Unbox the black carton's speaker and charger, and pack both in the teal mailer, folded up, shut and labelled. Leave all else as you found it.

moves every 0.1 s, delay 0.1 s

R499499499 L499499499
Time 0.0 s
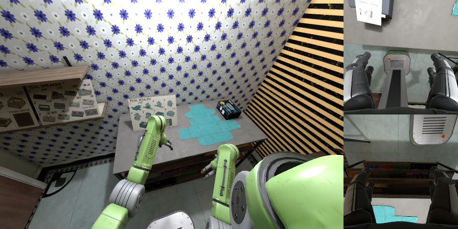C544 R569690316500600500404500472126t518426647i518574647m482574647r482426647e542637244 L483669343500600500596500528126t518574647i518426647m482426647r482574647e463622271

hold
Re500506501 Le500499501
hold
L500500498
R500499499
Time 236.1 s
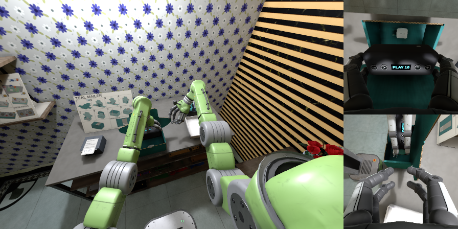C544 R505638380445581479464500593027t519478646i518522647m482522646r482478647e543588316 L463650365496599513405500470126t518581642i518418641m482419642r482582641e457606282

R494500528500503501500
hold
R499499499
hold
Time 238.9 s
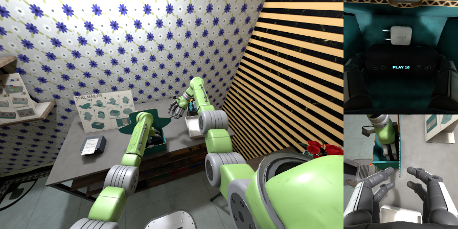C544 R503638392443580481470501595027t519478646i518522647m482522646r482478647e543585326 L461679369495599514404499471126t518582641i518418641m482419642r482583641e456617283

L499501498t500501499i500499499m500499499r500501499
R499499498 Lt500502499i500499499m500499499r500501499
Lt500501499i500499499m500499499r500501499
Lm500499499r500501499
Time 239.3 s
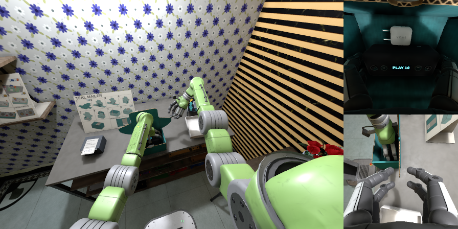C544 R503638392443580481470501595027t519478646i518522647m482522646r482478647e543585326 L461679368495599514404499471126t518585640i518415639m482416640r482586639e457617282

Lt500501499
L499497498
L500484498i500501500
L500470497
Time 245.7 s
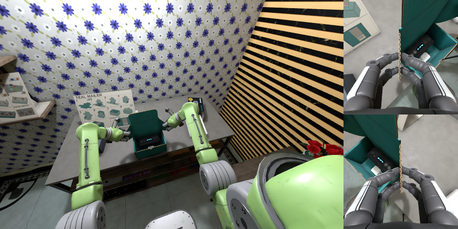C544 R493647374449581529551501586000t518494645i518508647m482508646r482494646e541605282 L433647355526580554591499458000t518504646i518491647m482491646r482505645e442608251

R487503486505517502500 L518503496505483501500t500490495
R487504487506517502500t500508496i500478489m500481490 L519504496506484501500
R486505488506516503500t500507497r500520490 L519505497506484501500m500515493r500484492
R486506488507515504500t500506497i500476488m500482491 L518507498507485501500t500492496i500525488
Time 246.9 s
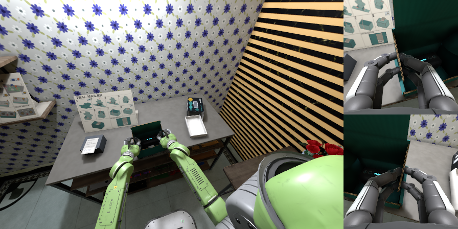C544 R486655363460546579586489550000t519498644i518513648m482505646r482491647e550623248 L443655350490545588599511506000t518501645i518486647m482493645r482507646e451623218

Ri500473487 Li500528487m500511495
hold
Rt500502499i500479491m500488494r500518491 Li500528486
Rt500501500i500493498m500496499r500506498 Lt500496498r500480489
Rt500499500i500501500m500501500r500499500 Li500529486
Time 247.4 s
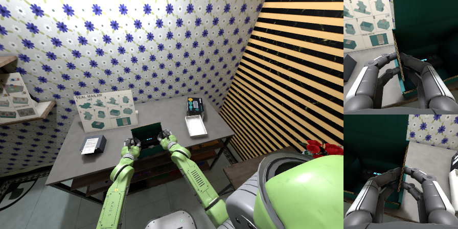C544 R487656363459543580586488550000t519497644i518512647m482505646r482491647e551623246 L443656350489542590599512506000t518501645i518487647m482493645r482507646e451624216

Ri500501500m500501500r500499500
Rt500498500i500501500m500502500r500498500
Rt500497500i500501499m500502499r500498499 Lm500510496
Rt500493500i500503499m500506499r500494499
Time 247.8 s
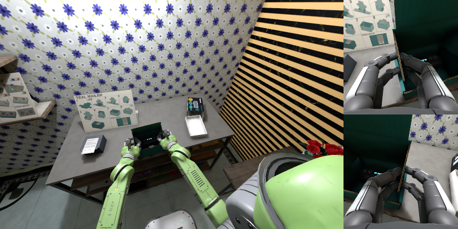C544 R487656363459543580585487551003t519496644i518515648m482507646r482489648e551623246 L443656350490542590599511506000t518502645i518487647m482493645r482508646e451624217

Rt500492501m500507500r500495499
R500501500500500500500t500493502i500501499r500497500
Ri500499499m500503501 Lt500496498i500529485r500479488
R501500499t500498501i500498498
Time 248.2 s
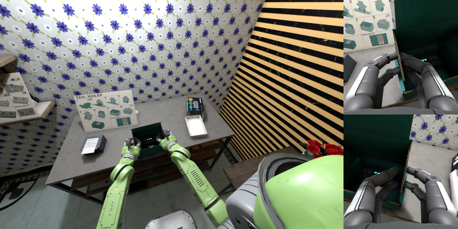C544 R487657363459543580585487551016t519487646i518519647m482514646r482485647e551623246 L443656350490542590599511506000t518502645i518487647m482493646r482508646e451624217

R504500494 Lm500509496
R508499488i500497499
R513497481497500499500t500499500i500497499
R516496478494501497500i500498500 Lr500478488
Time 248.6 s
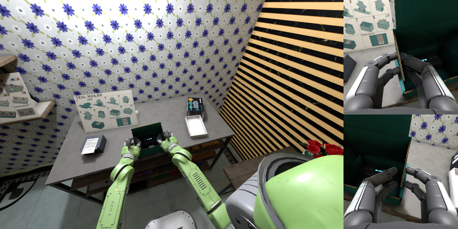C544 R488657360459543580585487551016t519486646i518518646m482515646r482485647e553623244 L443656350490542590599511506000t519502645i518487647m482494646r482508646e452624216

R515494484487502495500i500498501
R513493493480503493500
R511491501477503492500 Lm500508496
R510491505477503491500 Lr500478487
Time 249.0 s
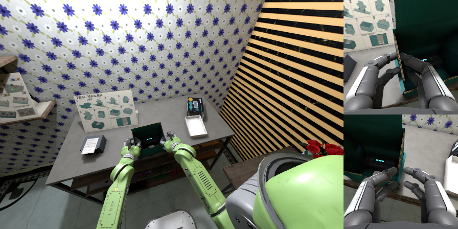C544 R495655353465563570586491551014t519485646i518515647m482515646r482485647e554617241 L443656350490542590599511506000t519502645i518487647m482493646r482508646e451624217

R510491507477503491500
R510491508476503491500
R510491510476503491500
R510490511478502492500t500497500i500503500m500503500r500497500
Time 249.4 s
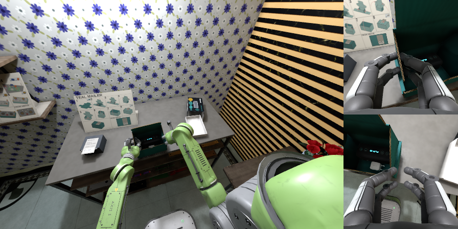C544 R499652355475584549587497549014t519485646i518515647m482515646r482485647e546615256 L443656350490542590599511506000t519502645i518487647m482493646r482508646e451624217

R507487514487493497500t500491500i500509500m500509500r500492500
R503484517497484504500t500486500i500514500m500514500r500486500 Lr500477487
R502483518502479508500t500483500i500518500m500518500r500483500
R501482518504478509500t500483500i500518500m500518500r500482500
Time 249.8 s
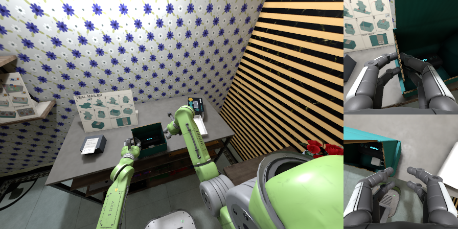C544 R501646361473592529579504561034t519474646i518524647m482524647r482476647e541612271 L444656350490542590599511506000t519502645i518488647m482494645r482508646e452624216

R501482519504478509500m500513500
R500482519504478509500
R499480517504478509500
R499480516504478509500
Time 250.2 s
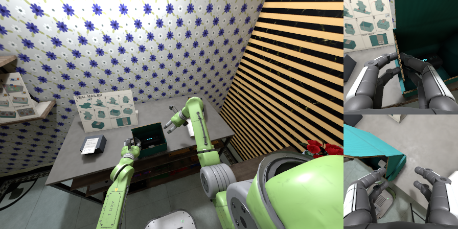C544 R500638369453585522555509583062t519461646i518539647m482539647r482461647e542609281 L443656350490542590599511506000t519502645i518488647m482493645r482508646e452624216

R499479515504478510500i500501500
R498479514504478510500
R496478513504478509500
R494478512504478509500
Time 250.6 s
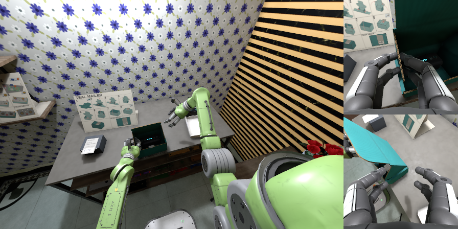C544 R499630375436577508524510597063t519460646i518540647m482540647r482461647e543603294 L443656350490542590599511506000t519502645i518488647m482493645r482508646e451624216

R489480509504478509500
R484483506504478509500
R479488501504478509500
R475493497503479509500
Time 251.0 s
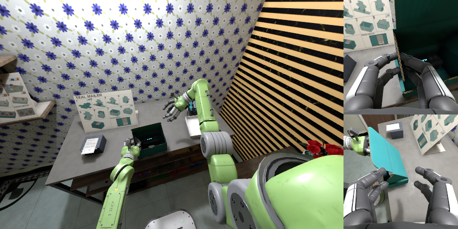C544 R493622378427568489490505599063t519460646i518540647m482540647r482461647e543595307 L443656349490542590599511506000t519502645i518488647m482493645r482508646e451623216

R467496493502484507500 Lm501508497
R459497489502490505500 Lm501508497
R452498485 Lm501508497
R453499482501499500500 Lr501477487
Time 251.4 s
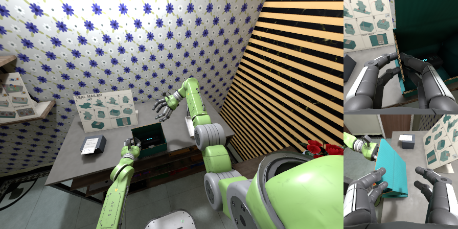C544 R478620374425562476469500595063t519460646i518540647m482540647r482461647e538592314 L443656349490542590599511506000t519502645i518488647m482493646r482508646e451623216

R470504478502500496500 Lr501477487
R489511475502500492500 Lr501477487
R498516476503500487500 Lr501477487
R497517480503500483500 Lr501477487
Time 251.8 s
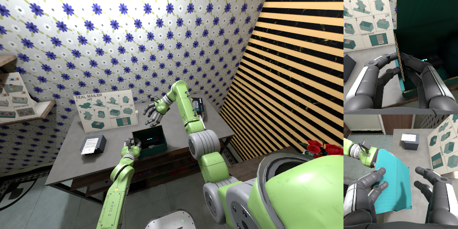C544 R467623365431568477469500595063t519460646i518540647m482540647r482462647e532595308 L444656349490542590599511506000t519502645i518488646m482494646r482508646e452623216

R494519486500500482500r500497500 Lm501508496
R493520491497499481500r500495500
R494520495493498482500r500494500
R495519498491498483500r500493501 Li501527486m501507497r501476486
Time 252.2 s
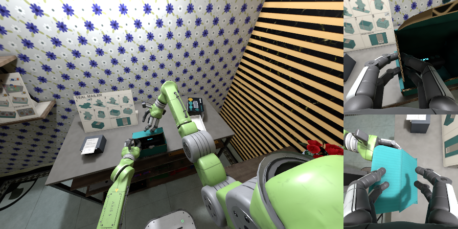C544 R466631361451584475469509594063t519460646i518540647m482540647r482463646e526593305 L443657349490542590599512506000t519503645i518489646m482494645r482509646e451624216

R496519499490498483500r500493501 Lt499494497i501527486
R497517498491498484500
R498511497495499490500r500494501
Rr500495501e494520506
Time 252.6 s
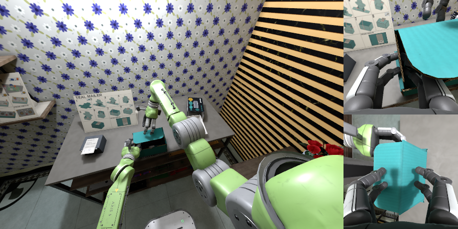C544 R465637360473588462470530591063t519460646i518540647m482540647r482459646e517584313 L444657349490542590599512506000t518503645i518490646m482494645r482509646e452624215

hold
Rr500499501e499524502
Rr500500501
Rr500501501
Rr500502501 Lt500495498i500521491m500505498r500482490
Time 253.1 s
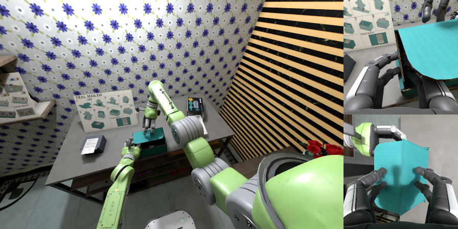C544 R465638359474589462471530591063t519460646i518540647m482540647r482456647e516584314 L444657349490542590599512506000t518503645i518490646m482494646r482509646e452624216

R501501499500500499500 Lt500498499i500507497m500502499r500493497
R501502498501501497500r500503500 Lt500501500i500499500m500499500r500501500
R501502498501501496500r500503500 L501499496499501501500t500501500i500499500r500501500
R501503498501501496500r500504500 L501499491i500501500r500499500
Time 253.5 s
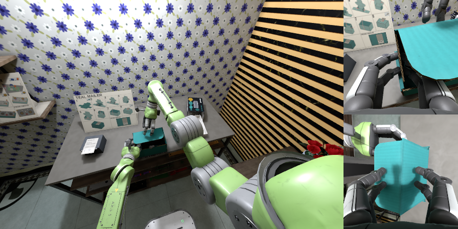C544 R465638359475589462471531591063t519460646i518540647m482540647r482457647e515583314 L444657349490543590599512506000t518504646i518489646m482494646r482510647e452624216

R501502499502501496500r500505500 L501498481i500501500m500499500r500499500
R501502498502501496500 L501498473t500503500i500497500m500496500r500502499
R501502498502500496500r500507500 L499497472496500500500t500513499i500490500m500489500r500508498
R500502498501500496500r500507500 L496497477492501499500t500520499i500484501m500484501r500514498
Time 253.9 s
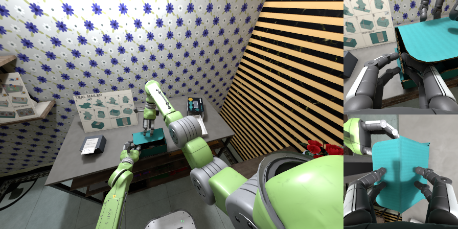C544 R465639359481591464475531592063t519460646i518540647m482540647r482456647e514583313 L444656342490543590599513505004t518508647i518488646m482492646r482514648e452622209

Rr500507500e498515500 L495496485488501498500t500522500i500481501m500481501r500519499e504518499
Re500517500 L495496492485502498500t500513501i500487500m500485501r500512500e503521511
Rr500507499 L495495496483502498500i500494499r500505500e502510521
L495495497482502498500i500500499e500501527
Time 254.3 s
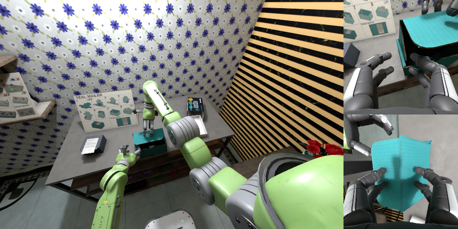C544 R465639359485592465476531592063t519460646i518540647m482540647r482458647e513585314 L442655336493557582599511501044t518530646i518470647m482474647r482530646e453625208

Rr500508499 L495494497482502498500e499500531
L494494497482502497500
Rr500508500 L493495497482502497500
L493495498482502498500
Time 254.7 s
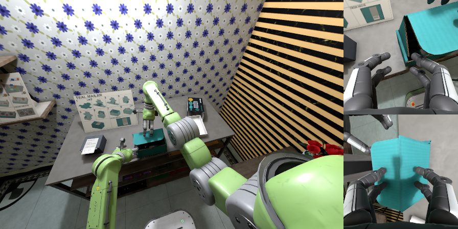C544 R465639359485592465476531592063t519460646i518540647m482540647r482459646e512586314 L440654334497574568600508496045t518530647i518469646m482470647r482530646e453625219

Rr500508500 L493494498482502498500e493489537
L492495498482502498500t500503500i500497501m500497500r500503501e493492537
L490500502485502499500t500508500i500492501m500491500r500508501e492496537
L487504506489502499500t500514500i500486500m500486500r500514500
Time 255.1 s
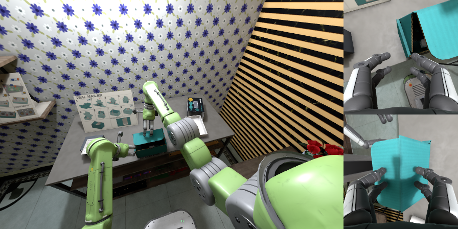C544 R465640359485592465476531592063t519460646i518540647m482540647r482459647e512586314 L437653333502590544600502492046t518531647i518469646m482470647r482530646e450621233

L488506507496507497500t500517500i500483500m500483500r500517500
L490505506503513496500t500518500i500481500m500481500r500519500
Rr500508500 L491506504506515495500t500518500i500481500m500481500r500519500
L491505505507516495500t500515500i500481500m500481500r500519500
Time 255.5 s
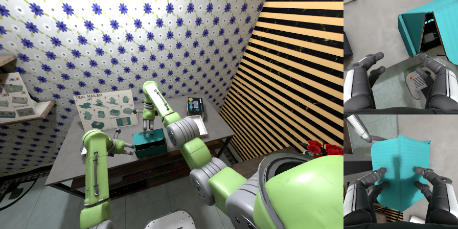C544 R465639358485592464476531592063t519460646i518540647m482540647r482460647e513585313 L432655335510593537598497481081t518549647i518452647m482453647r482548647e447620241

L492506506506516495500t500518499i500482499m500481499r500519499
L493507507506516495500t500516498i500482497m500482497r500518497
L493507507506515495500t500519494i500482494m500482494r500518494
Rr500506499 L494507507506515495500t500511495i500486493m500486493r500514493
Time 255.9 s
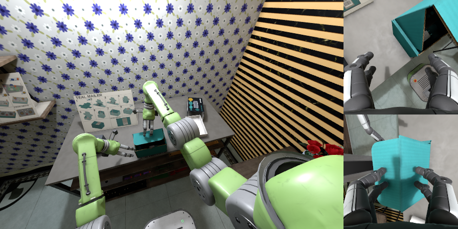C544 R465639359485592465476531592063t519460646i518540647m482540647r482461647e513585314 L429657338526588541591493458126t518571646i518429647m482429647r482571647e444622245

L495507507506515495500t500509495i500491495m500491495r500509495
L496507508506516495500t500505497
L497507508506515495500
L499507508507515495500t500501500
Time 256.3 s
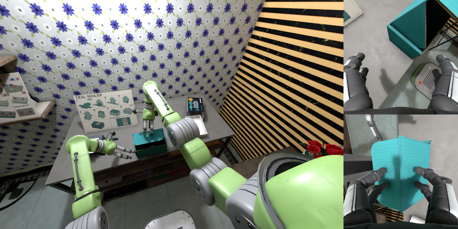C544 R465639358485592465476531592063t519460646i518540647m482540647r482461646e513585314 L427660341542582540578491438126t518584640i518416640m482416640r482584640e439622250

Rr500505500 L500507508507515495500
L501507508506516496500
L502507508506515496500
L503506509506515495500
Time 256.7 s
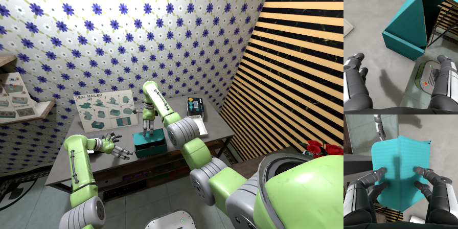C544 R465639358485592465476531592063t519460646i518540647m482540647r482461646e513585314 L427663345556574536561492421126t518585640i518415640m482416640r482585640e433621257

Rr500505500 L504506508506515495500
L504506508506516495500
L505506508506516495500
Rr500504500 L506506509506514496500
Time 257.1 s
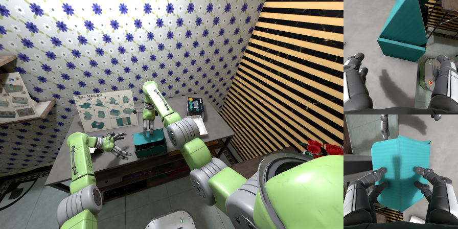C544 R465639358485592465476531592063t519460646i518540647m482540647r482461646e513585313 L428666348569567528541496409126t518585640i518415640m482416640r482585640e427619266

L511508507504510497500
L518510506502506498500
R502500499 L523512506
L523512505t500495503i500502502m500502502r500498502
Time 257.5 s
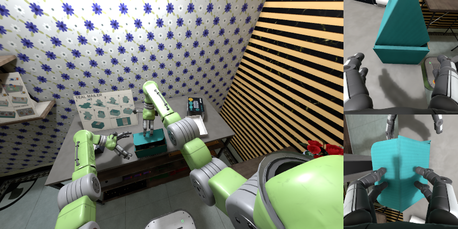C544 R465639358485592465476531592063t519460646i518540647m482540647r482460647e513585313 L432669351576562520526499404126t518585640i518415640m482416640r482585640e424617273

L515507502t500490506i500508505m500507505r500492505
L506502500t500487505i500512506m500512506r500488506
Lt500489504i500513505m500513505r500487505
Rr500504500 Lt500493502i500511503m500513503r500488503
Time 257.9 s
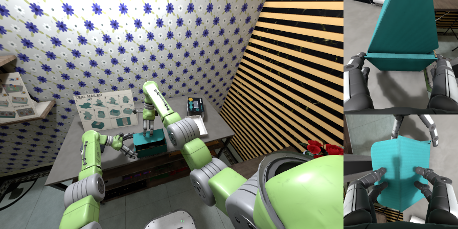C544 R465639358485592465476531592063t519460646i518540647m482540647r482460647e513585313 L439673353576562520525500403126t518576645i518421644m482421644r482579644e427619273

Lt500508496i500503501m500508501
L501499500t500509496m500506500r500494500
Lm500505500r500495500
Lt500495503i500508502m500504501r500496501
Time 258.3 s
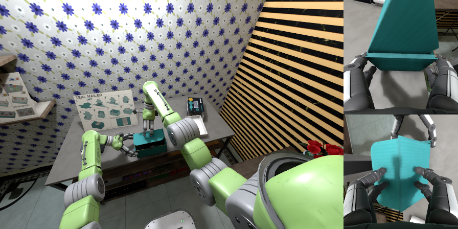C544 R465639358485592465476531592063t519460646i518540647m482540647r482460647e513585313 L439673353576561520525500403126t518578643i518427646m482434647r482567647e427619273

Lt500487506i500517504m500511503r500489503
Lt500482506i500525505m500519503r500481503
Lt500484505i500526505m500520503r500480503
Lt500486504i500526505m500519502
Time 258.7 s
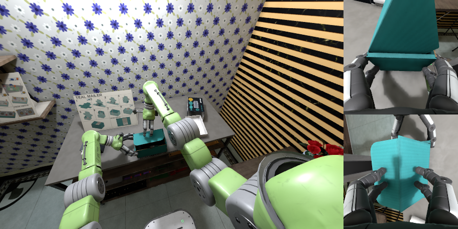C544 R465639358485592465476531592063t519460646i518540647m482540647r482460647e513585313 L439673353576561520525500403126t518574646i518430646m482440648r482562648e427619274

Li500525505r500480502
Lm500520502
Lt501487504
R501501500502500500500
R500506499505498494500
R499511499509496489500
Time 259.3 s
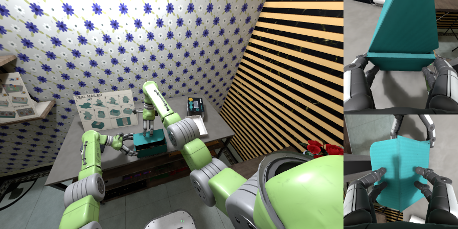C544 R465639358485593465476531592063t519460646i518540647m482540647r482459647e513586313 L439673353576561520525500403126t518574646i518431646m482440648r482561648e427619274

R499514500510496491500r500506499
R500515501509498495500r500507499
R501517501508499498500r500509499
R501517502507500501500
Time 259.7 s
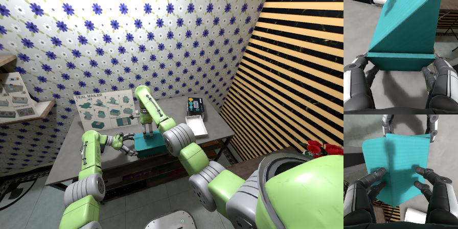C544 R464645359499597477476522595064t519460646i518540647m482540647r482455646e509590310 L439673353577561520525500403126t518574646i518431646m482440648r482561648e427619274

R502512502r500513499
R502505501502500501500r500512500
Rr500510500
Rr500511500
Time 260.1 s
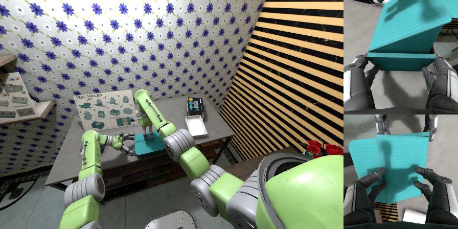C544 R464649359498598482476517595064t519460646i518540647m482540647r482458646e510596308 L439673353576561520525500403126t518574646i518431646m482440648r482561648e427619274

R502499500t500497500i500503500m500503500r500508500
R503492500501499501500t500494500i500506500m500506500r500505500
R503484500501498501500t500495500r500503500e501495501
R504479499500497501500r500501500
R505479497r500497501
